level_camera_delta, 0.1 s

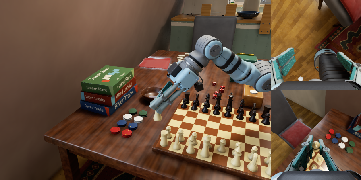R 57 341 600, -66 74 -12, -19 -1 98, 16. L 313 435 85, 0 100 0, -33 0 94, 120. Camera 510, -2 43 90, 100 3 0

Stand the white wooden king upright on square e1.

R526494487500481499493 L500500500500500500500
